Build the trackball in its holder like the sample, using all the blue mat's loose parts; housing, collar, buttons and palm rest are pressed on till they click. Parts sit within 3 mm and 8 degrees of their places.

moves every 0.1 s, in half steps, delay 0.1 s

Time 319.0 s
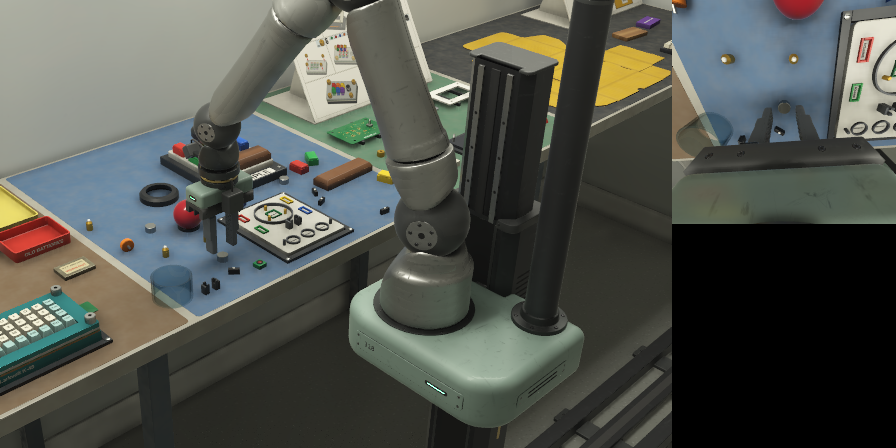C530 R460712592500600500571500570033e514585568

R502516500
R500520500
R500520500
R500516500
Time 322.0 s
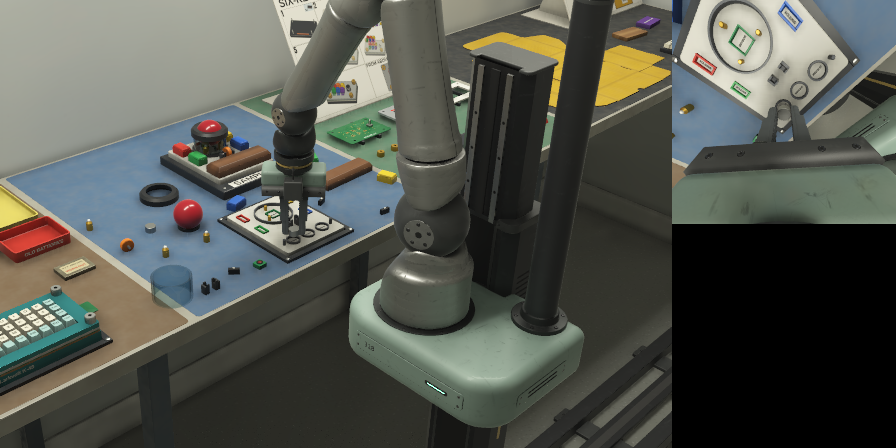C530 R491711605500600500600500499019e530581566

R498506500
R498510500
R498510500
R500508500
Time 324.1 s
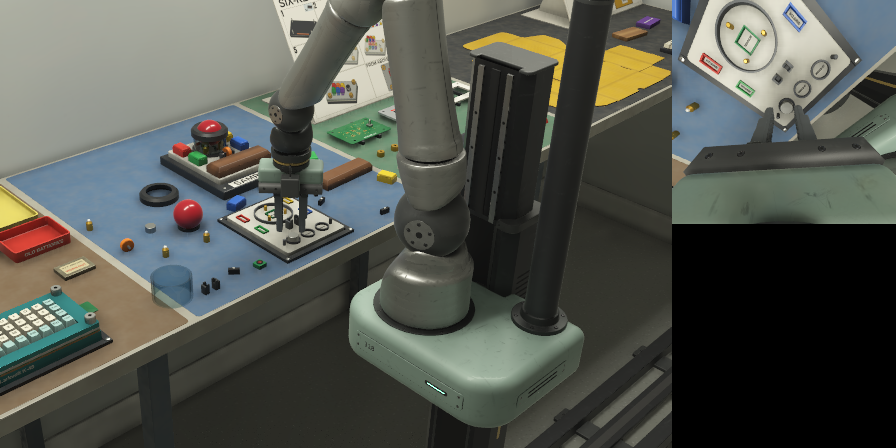C530 R489709605500600500600500500029e531581565

R422470510
R405480515
R395490517e438520525
R393496516
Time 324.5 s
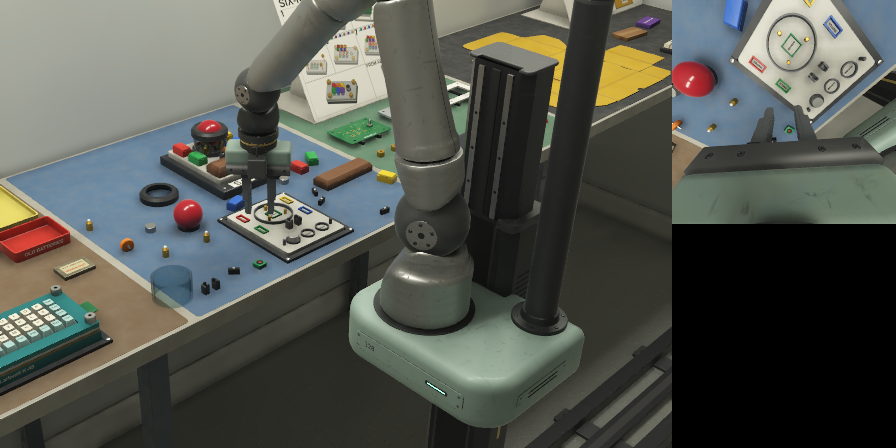C530 R472702608501600500600499500029e524582566

R393500518
R391502516
R393502518
R397502517
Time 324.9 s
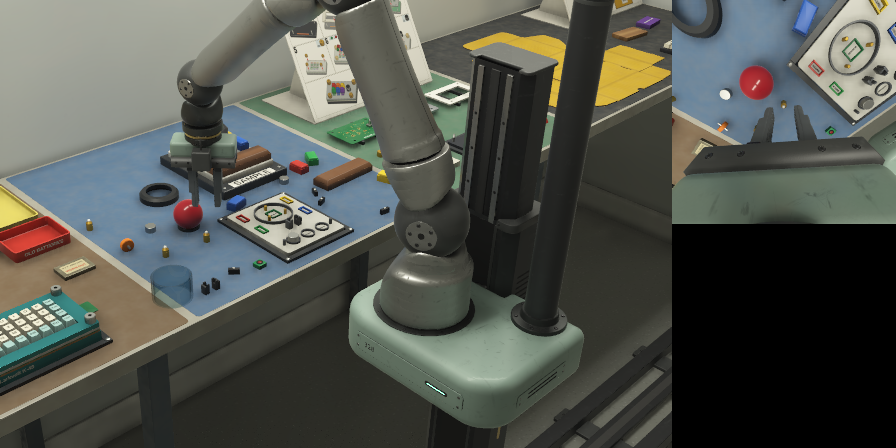C530 R448702611501600500600499500029e508588572

R409508514
R427514511
R449522508
R468530504
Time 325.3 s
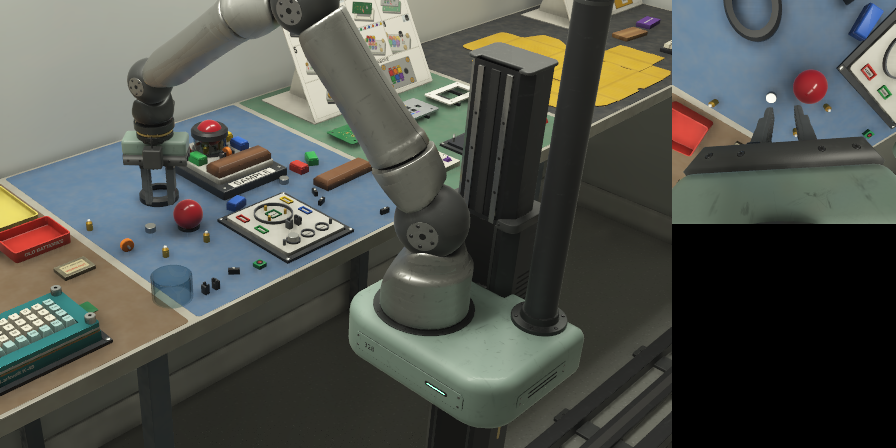C530 R428703614501600500600499500029e494597575

R484532502
R496530501
R500524502
R500516500
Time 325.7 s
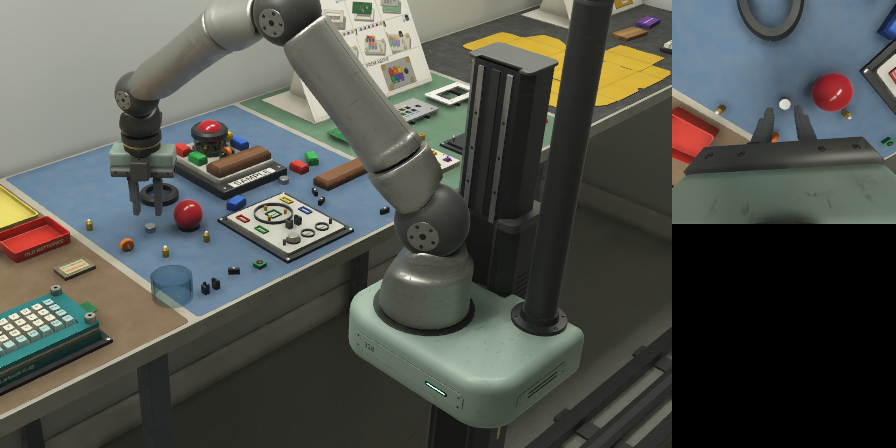C530 R424710615501600500600499500029e489601577

hold
hold
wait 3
R500500502
hold
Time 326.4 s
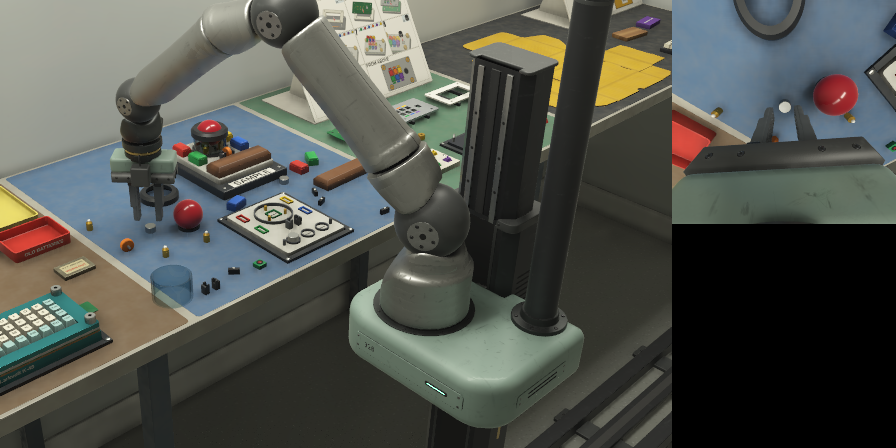C530 R424712615500600500600500500029e488602577

hold
hold
R502510500498500500504
R504518499
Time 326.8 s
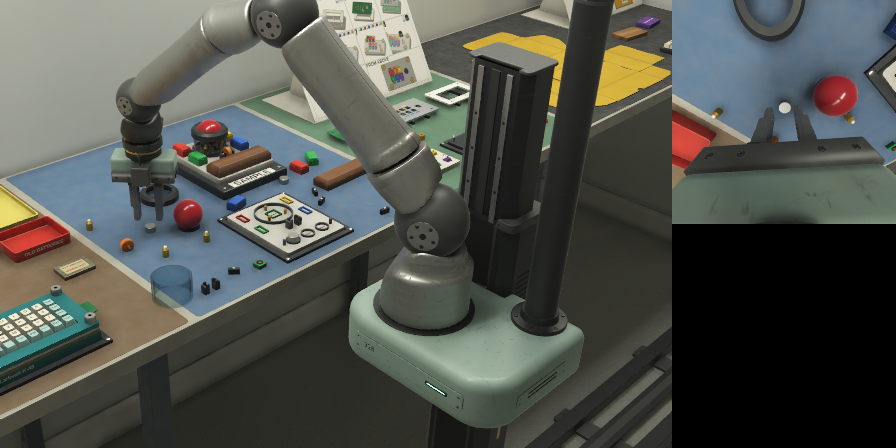C530 R424712615500600500600500500029e488602577

R502522500
R500520500
R500516500
R500510500
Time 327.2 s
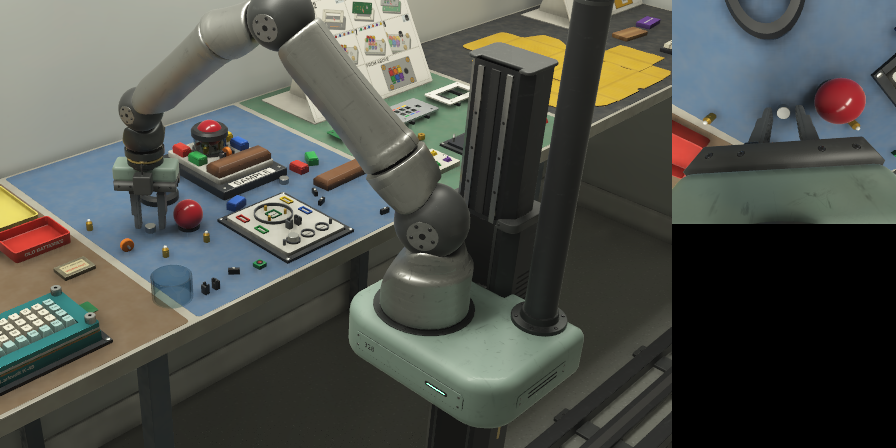C530 R424717615500600499600500500033e486604578

hold
hold
hold
R500500500500502500481
hold
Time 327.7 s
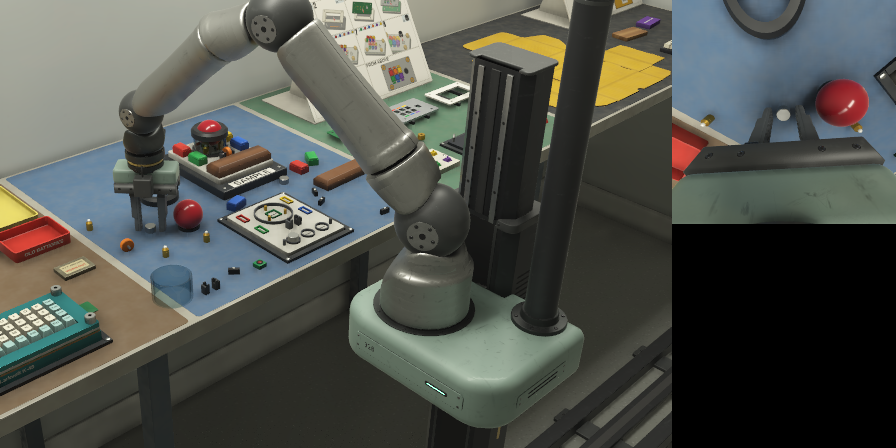C530 R424718615500600499600500499032e486604579

hold
hold
R500496500
R500488500
R500476500
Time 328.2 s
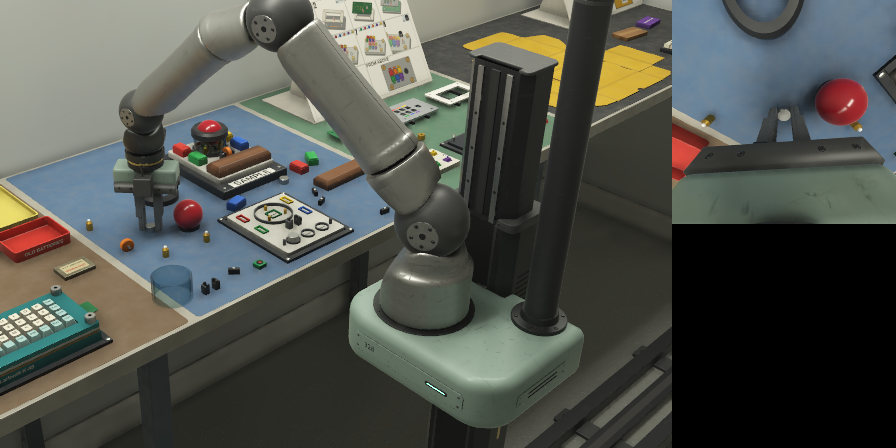C530 R424717615500600499600500499018e486604578

R500464500
R502456500
R506452501e526478496
R520454499e534474496
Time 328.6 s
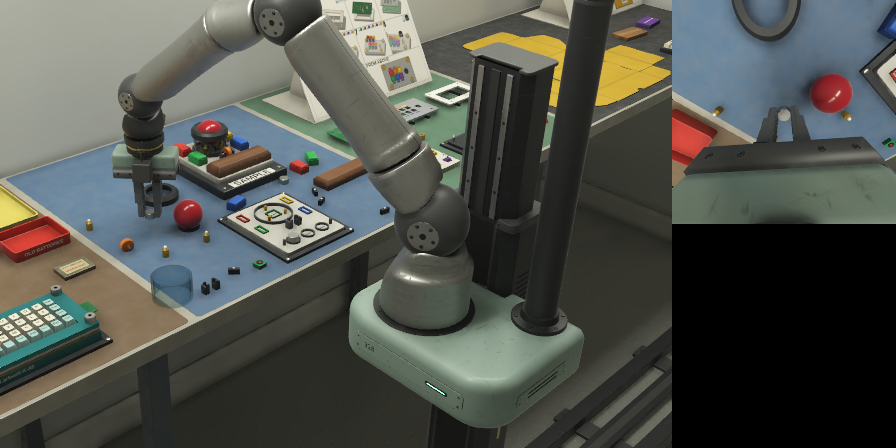C530 R425709615500600499600500499018e489601577

R537460499
R555472497
R575484496
R591494494
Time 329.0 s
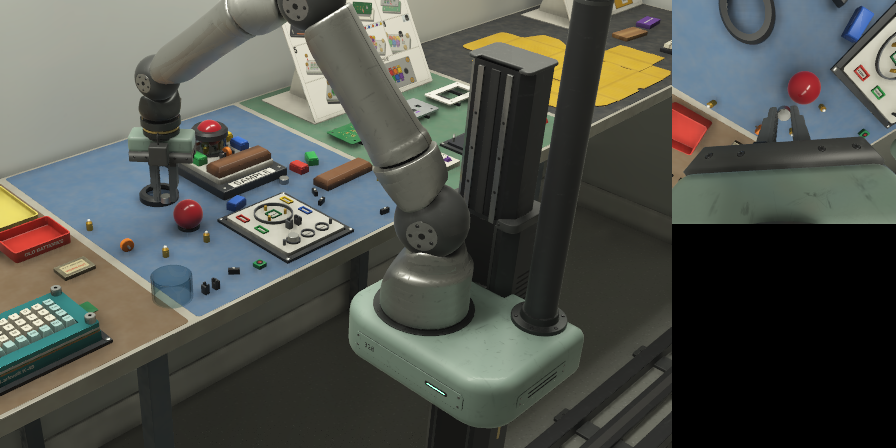C530 R434701615500600499600500499018e498595575

R601498494
R608500495
R610500494
R610500494
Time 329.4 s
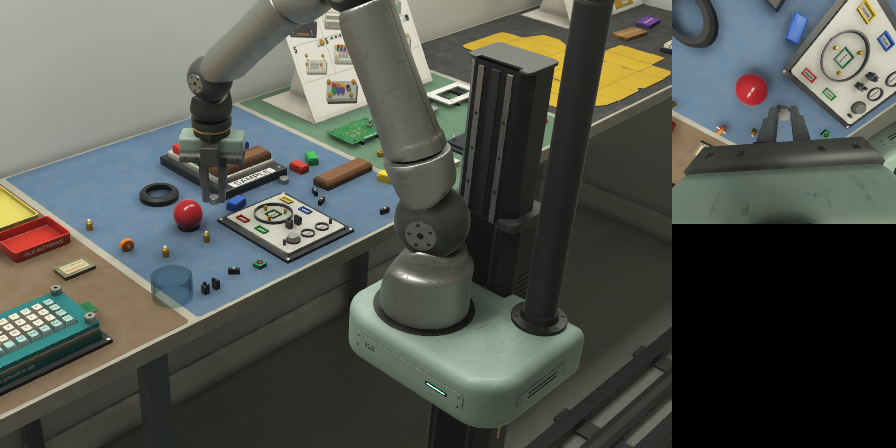C530 R457701613500600499600500499018e512587571

R610500494
R606504495
R602512496
R587520495
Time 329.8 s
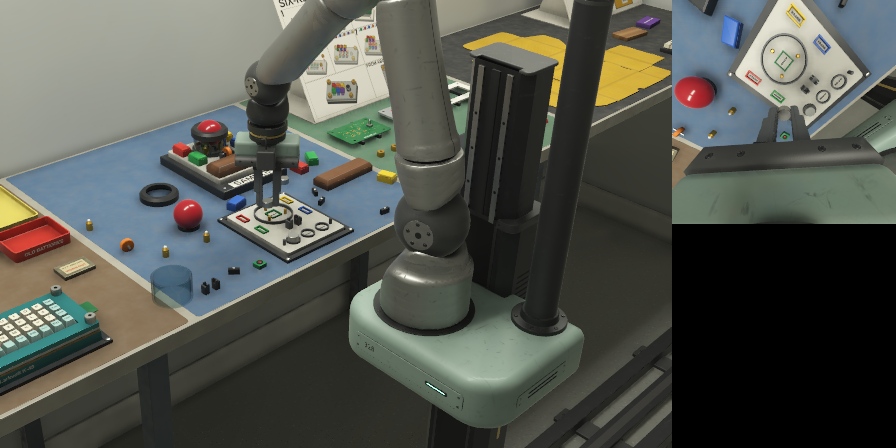C530 R481702612499600499600501499018e528582567

R573526495
R553530498502498500500
R533532500
R516528498
